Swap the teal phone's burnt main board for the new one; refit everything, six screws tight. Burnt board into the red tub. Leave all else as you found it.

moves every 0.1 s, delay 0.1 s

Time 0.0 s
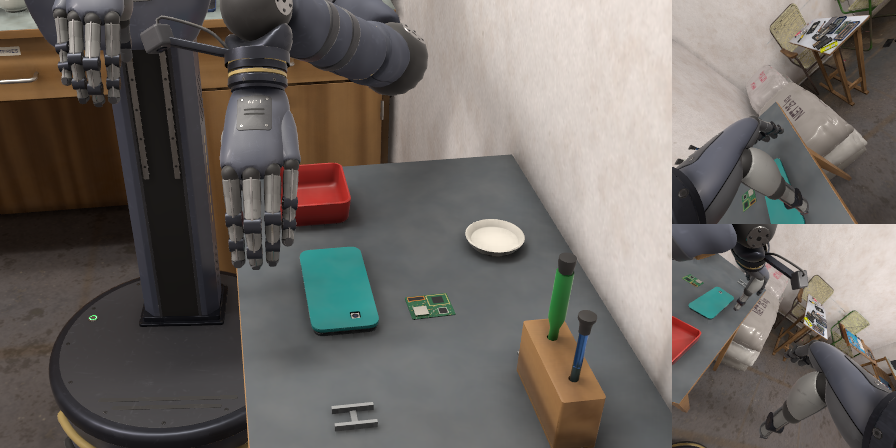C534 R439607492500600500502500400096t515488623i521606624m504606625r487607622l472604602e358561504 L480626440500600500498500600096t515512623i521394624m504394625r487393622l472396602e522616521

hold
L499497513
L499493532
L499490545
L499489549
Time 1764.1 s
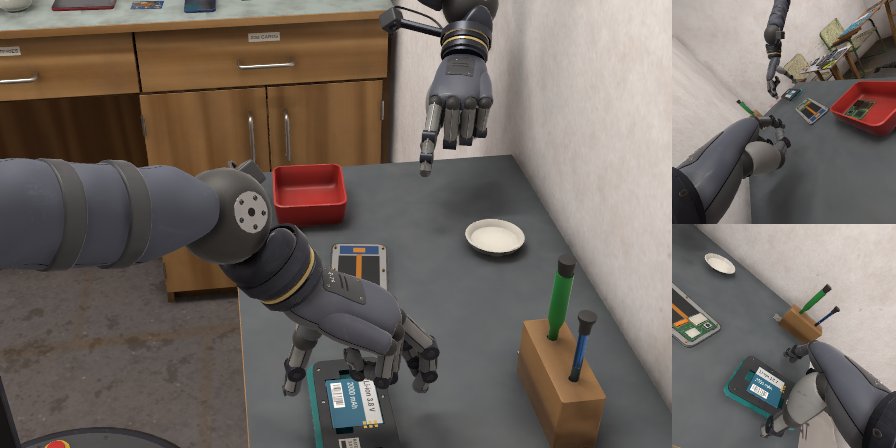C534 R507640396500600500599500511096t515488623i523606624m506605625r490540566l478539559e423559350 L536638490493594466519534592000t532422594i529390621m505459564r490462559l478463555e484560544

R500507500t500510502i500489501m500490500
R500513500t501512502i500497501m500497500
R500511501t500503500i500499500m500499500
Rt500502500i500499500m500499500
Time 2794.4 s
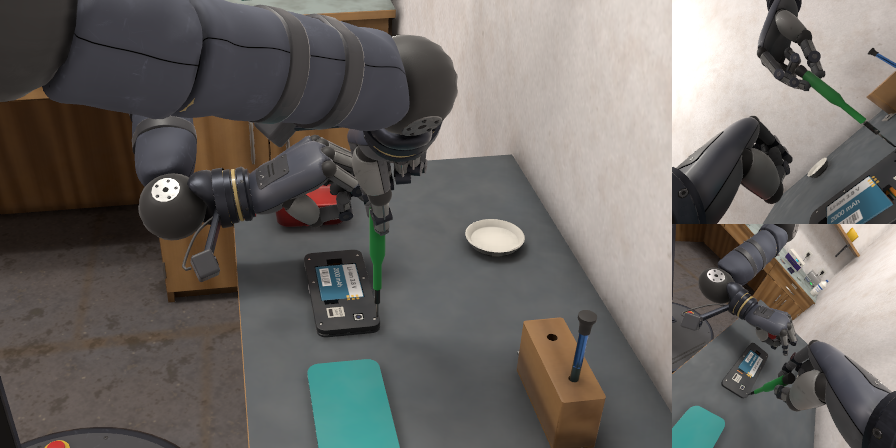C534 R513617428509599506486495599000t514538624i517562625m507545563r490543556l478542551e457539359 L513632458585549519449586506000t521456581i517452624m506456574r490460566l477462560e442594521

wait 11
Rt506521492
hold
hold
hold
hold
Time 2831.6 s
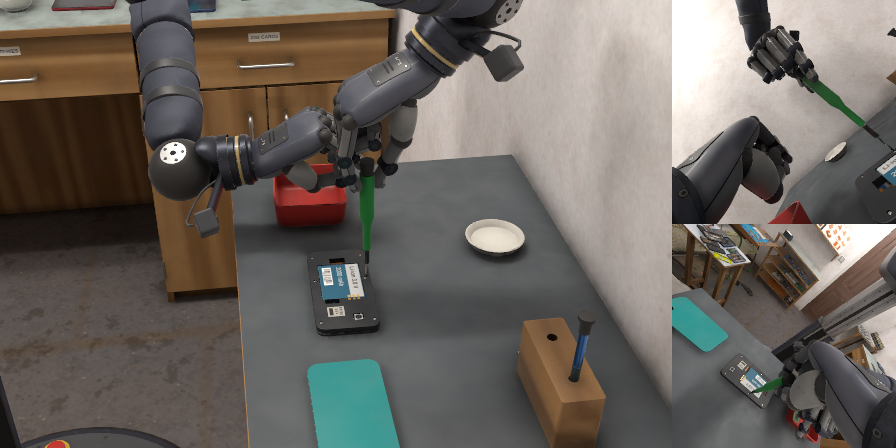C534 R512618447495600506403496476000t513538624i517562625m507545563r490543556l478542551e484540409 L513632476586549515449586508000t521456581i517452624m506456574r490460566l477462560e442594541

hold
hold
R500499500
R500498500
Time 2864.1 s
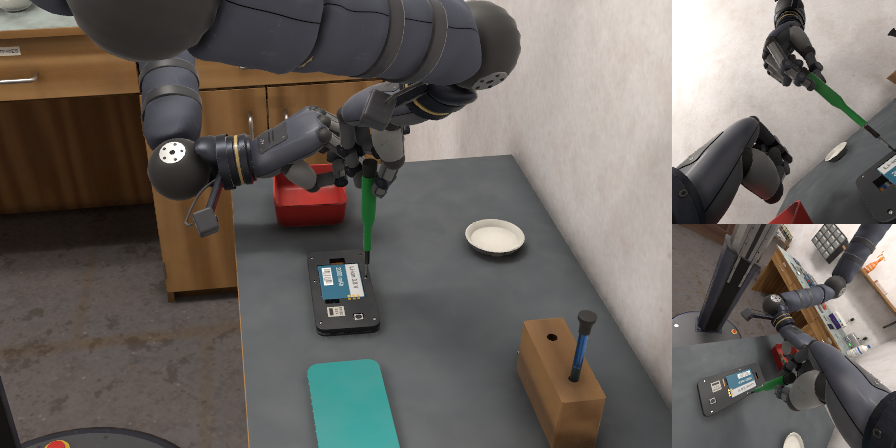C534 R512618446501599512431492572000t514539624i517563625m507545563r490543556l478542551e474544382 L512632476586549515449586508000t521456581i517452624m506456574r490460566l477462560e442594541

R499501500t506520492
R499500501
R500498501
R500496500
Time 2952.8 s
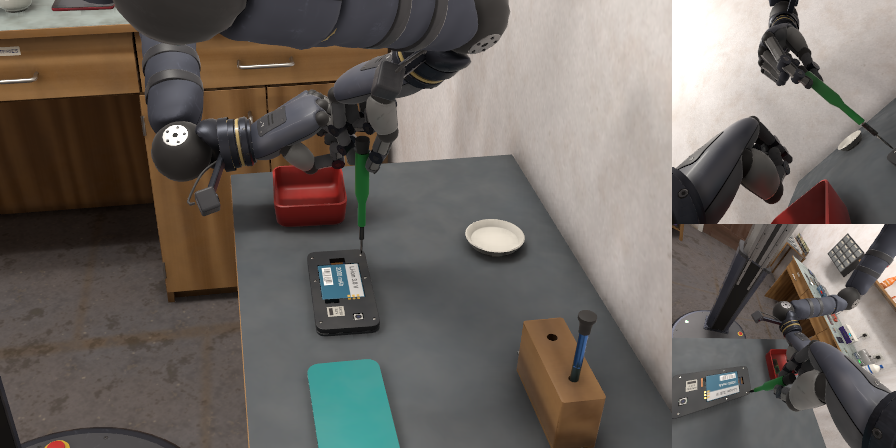C534 R511618458503599511420495560000t515538624i517562625m507545562r490543556l478542551e478544391 L512632487586549515449586508000t521456581i517452624m506456574r490460566l477462560e441593552

hold
hold
hold
hold
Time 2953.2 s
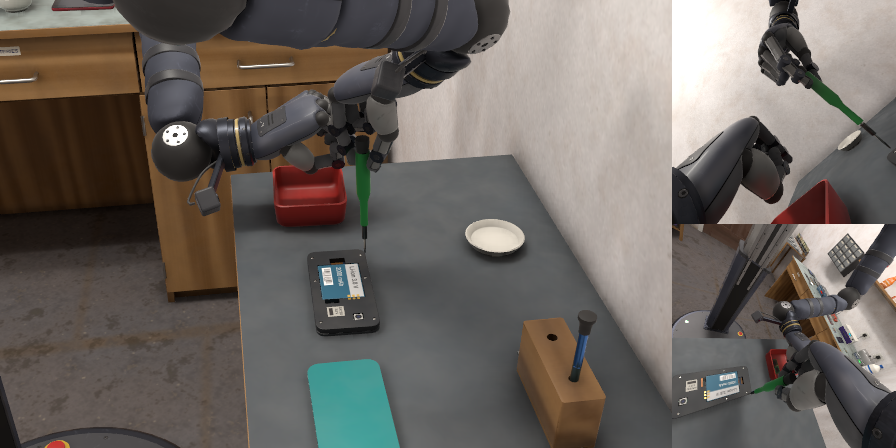C534 R511618458503599511420495560000t513538624i517562625m507545562r490543556l478542551e478544391 L512632487586549515449586508000t521456581i517452624m506456574r490460566l477462560e441593552

hold
hold
Rt505521492
hold
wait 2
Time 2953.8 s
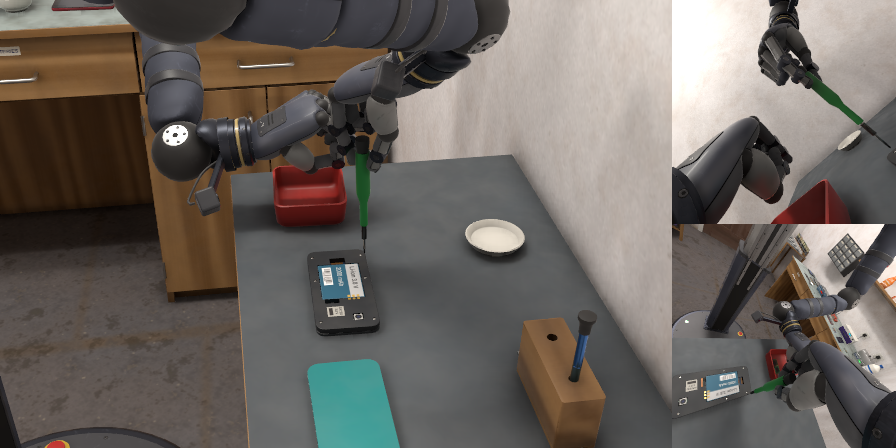C534 R511618458503599512420495560000t514538624i517562625m507545562r490543556l478542551e478544391 L512632487586549515449586508000t521456581i517452624m506456574r490460566l477462560e441593552

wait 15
Rt505522491l501498501
hold
hold
Rl501499502
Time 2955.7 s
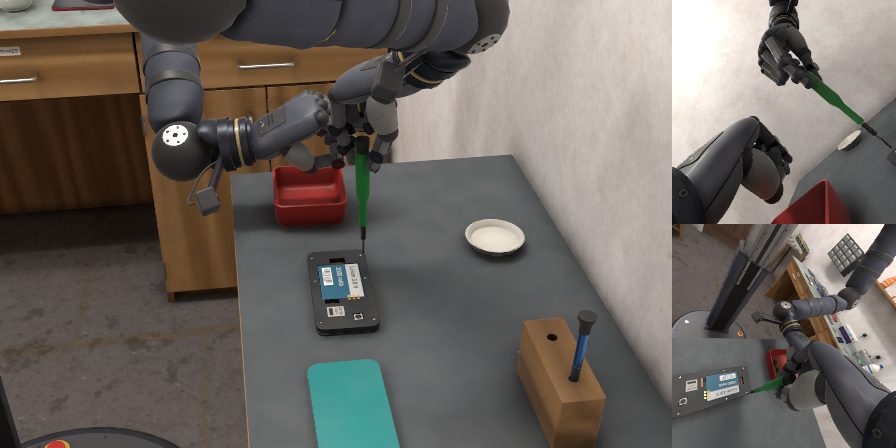C534 R511618458503599512420495560000t514538624i517562625m507545562r490543556l478541552e478544391 L512632487586549515449586508000t521456581i517452624m506456574r490460566l477462560e441593552

Rl501499502
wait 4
R499500500501500501500
hold
R500500500501500501500
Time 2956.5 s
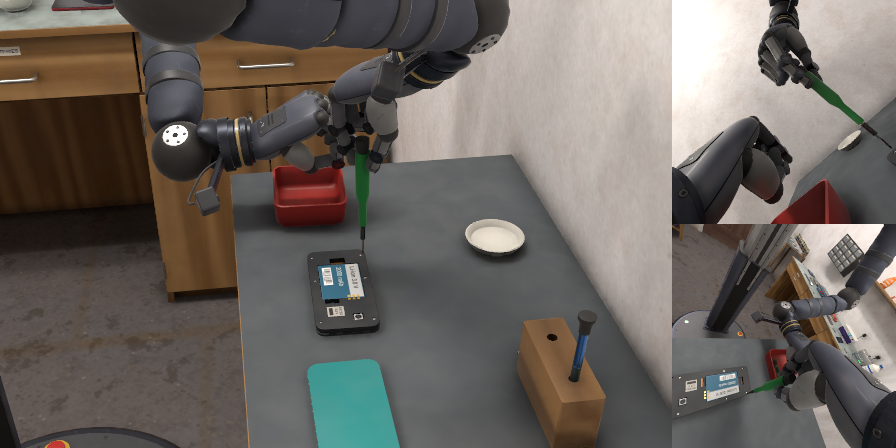C534 R511618458502599512420495560000t514538624i517562625m507545562r490543556l479539553e478545391 L512632487586549515449586508000t521456581i517452624m506456574r490460566l477462560e441593552

R500500500
hold
hold
hold
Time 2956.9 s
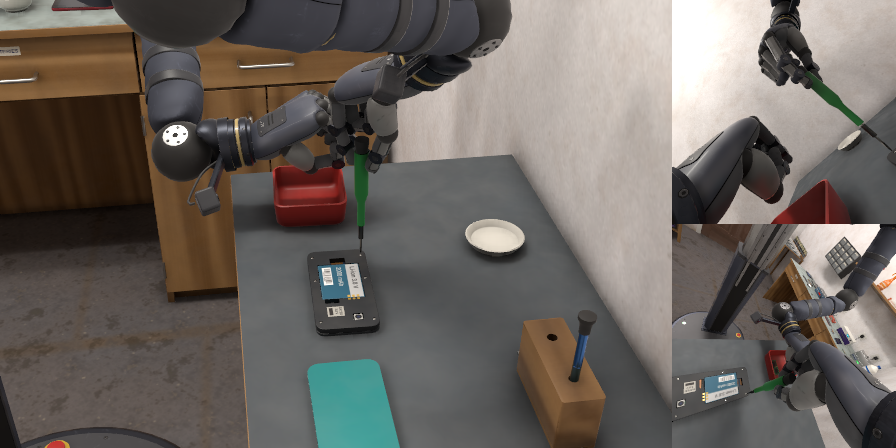C534 R511618458502599513420493560000t514538624i517562625m507545562r490543556l479539553e477545391 L512632487586549515449586508000t521456581i517452624m506456574r490460566l477462560e441593552

R500501499
hold
R499501499
hold
hold
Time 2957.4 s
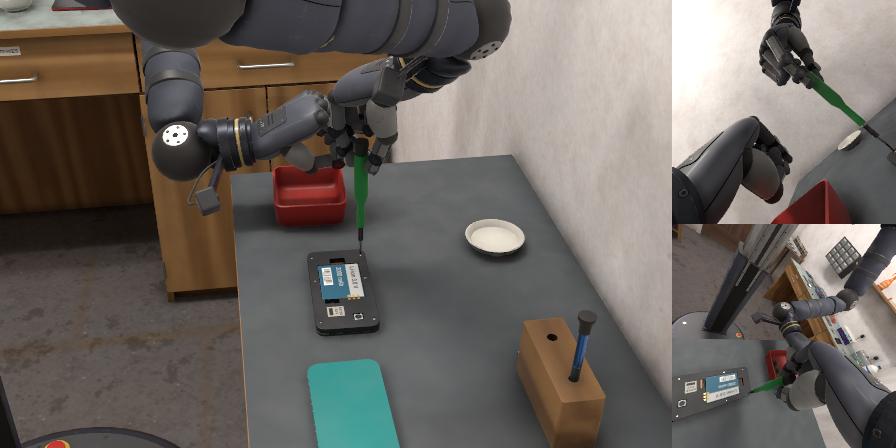C534 R511618457502599513420493560000t514538624i517562625m507545562r490543556l479539553e477545391 L512632487586549515449586508000t521456581i517452624m506456574r490460566l477462560e441593552

hold
R500501500
R500502500
hold
R500501500
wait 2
R500499500
R500498500
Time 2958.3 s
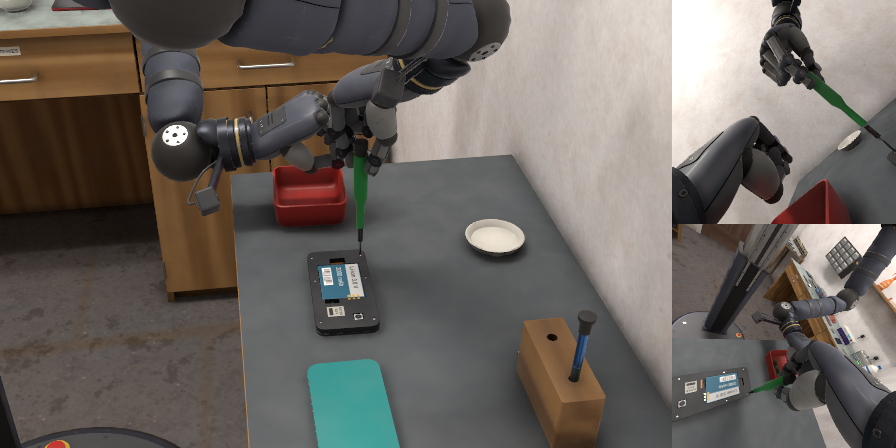C534 R511618457502599513420493560000t514538624i517562625m507545562r490543556l479539553e477545391 L512632487586549515449586508000t521456581i517452624m506456574r490460566l477462560e441593552

hold
hold
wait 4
R500501500
R500503500
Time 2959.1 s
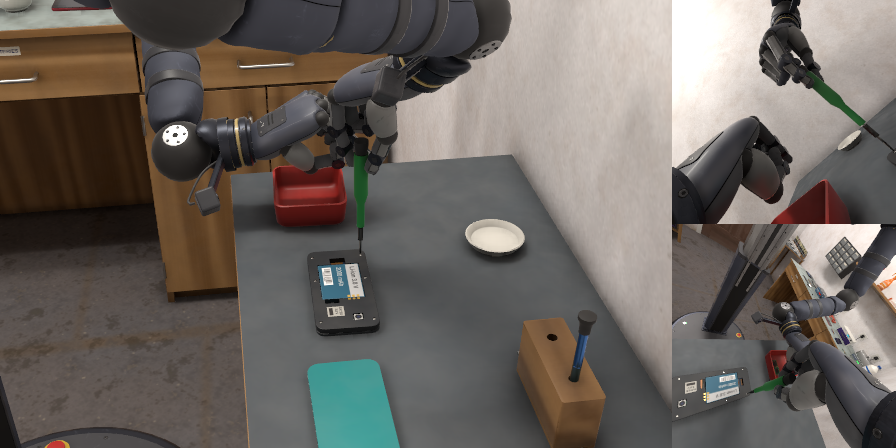C534 R511618457502599513420493560000t514538624i517562625m507545562r490543556l479539553e477545391 L512632487586549515449586508000t521456581i517452624m506456574r490460566l477462560e441593552

hold
hold
hold
R500499500
R500498500
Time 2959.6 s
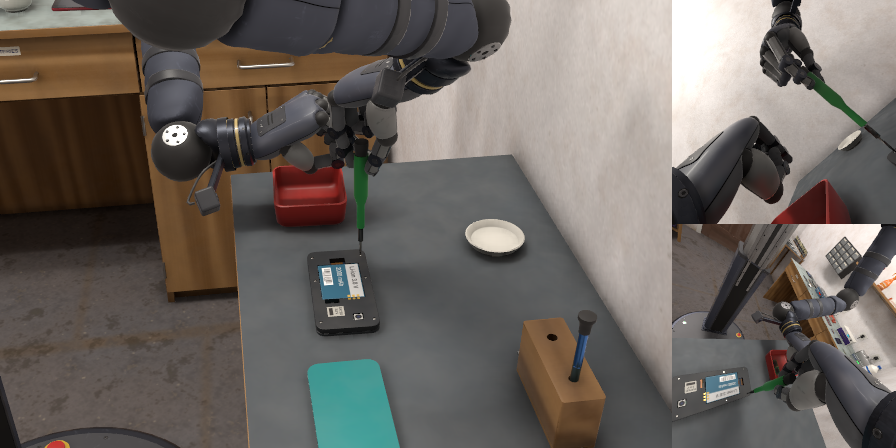C534 R511618457502599513420493560000t514538624i517562625m507545562r490543556l479539553e477546391 L512632487586549515449586508000t521456581i517452624m506456574r490460566l477462560e441593552

hold
hold
hold
R500501500
R500502500
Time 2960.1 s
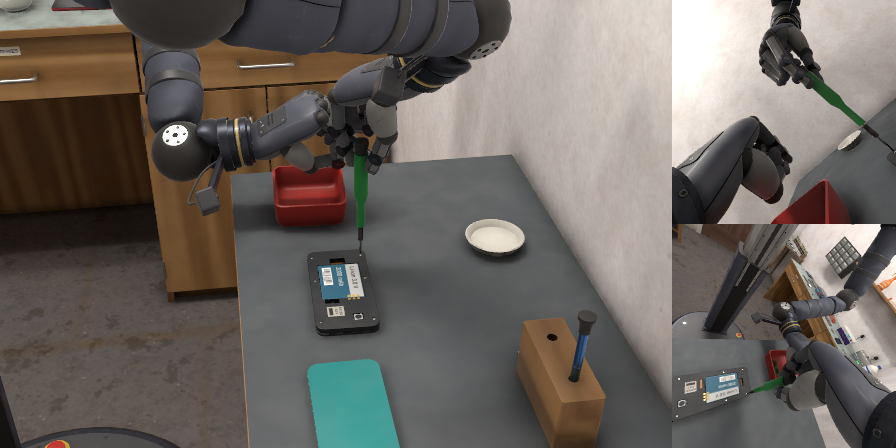C534 R511618457502599513420493560000t514538624i517562625m507545562r490543556l479539553e477545391 L512632487586549515449586508000t521456581i517452624m506456574r490460566l477462560e441593552

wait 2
R500502500
R499503500
R499504500
R499505499500501500500
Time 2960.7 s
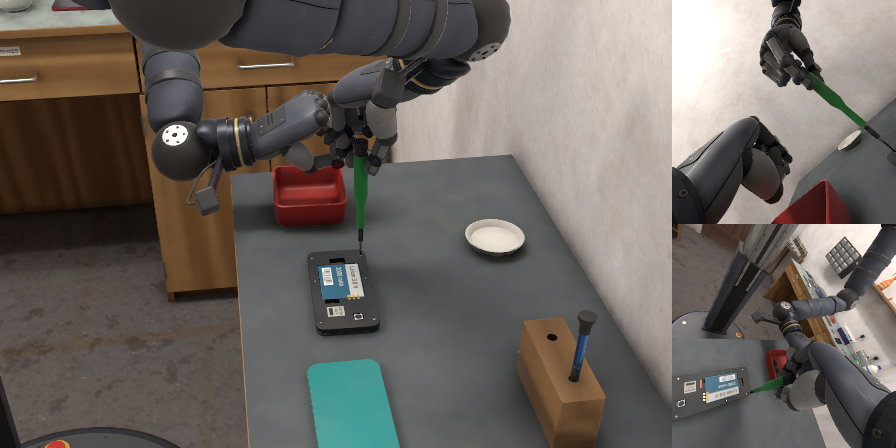C534 R511619458502599513420493560000t514538624i517562625m507545562r490543556l479539553e477546391 L512632487586549515449586508000t521456581i517452624m506456574r490460566l477462560e441593552

R499505499500506500500e498499494
R499505499499512501500
R500505499499515501500
R499505499500515500500
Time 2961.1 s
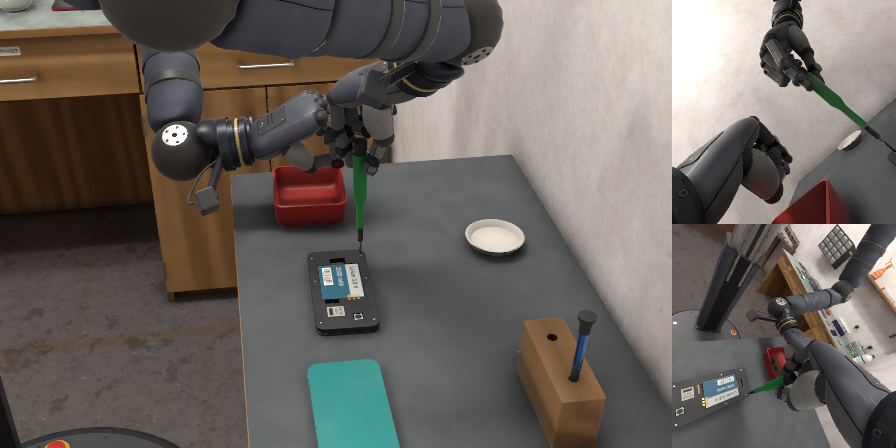C534 R510619458503599512428493569000t513538624i517562625m507545562r490543556l479539553e476545389 L512632487586549515449586508000t521456581i517452624m506456574r490460566l477462560e441593551

R499505499500510500500
hold
hold
R501505499500506500500
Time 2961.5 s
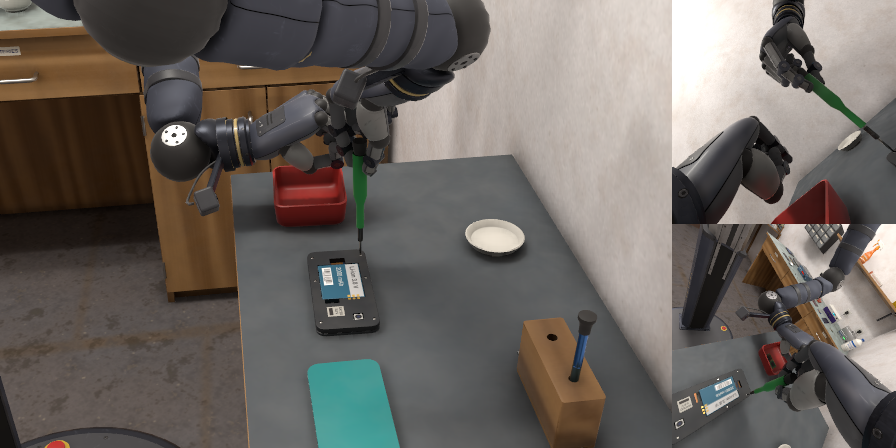C534 R510619458504599512436493576000t512539624i517562625m507545562r490543556l479539553e474546384 L511632487586549515449586508000t521456581i517452624m506456574r490460566l477462560e441593551

R500505499500513500500
R499505498500516500500
R499504498500515500500e494498487
R499504498499509500500
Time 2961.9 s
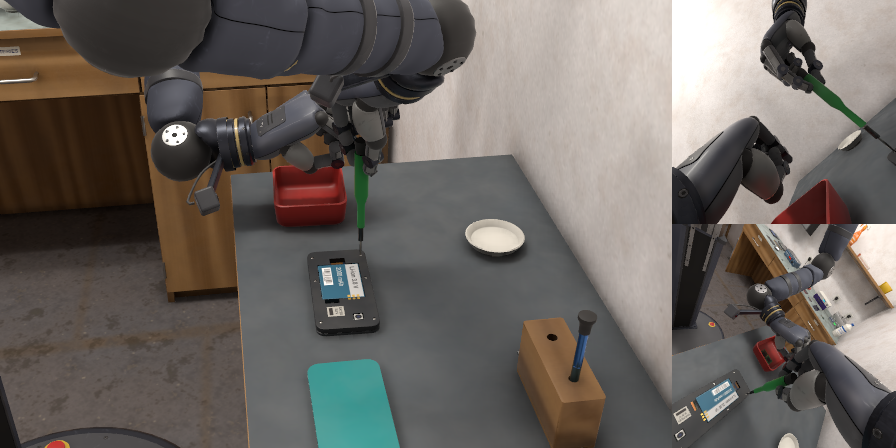C534 R510619458507599512450493586000t512539624i517562625m507545562r490543556l479539553e472546380 L511632487586549515449586508000t521456581i517452624m506456574r490460566l477462560e441593552

hold
hold
hold
R499505500500507500500
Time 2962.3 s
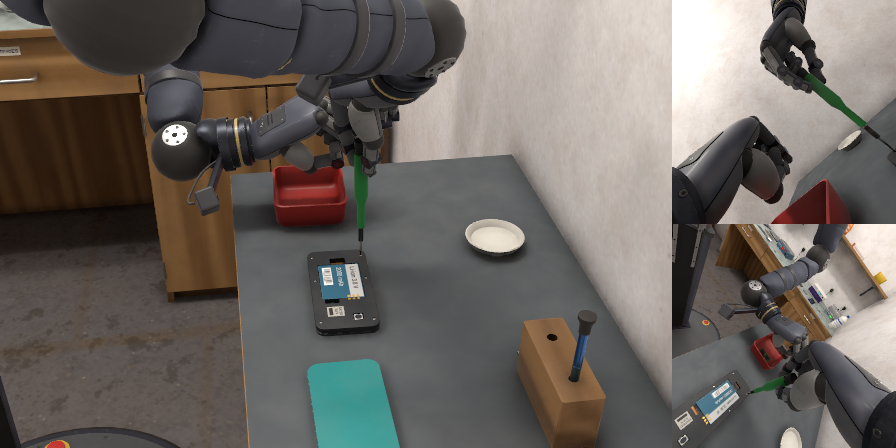C534 R510619458507599511454494589000t512539624i517562625m507545562r490543556l479539553e471544378 L512632487586549515449586508000t521456581i517452624m506456574r490460566l477462560e441593552

R498505499500513500500
R498504499500515501500
R499504499500515501500
R500505500500510500500
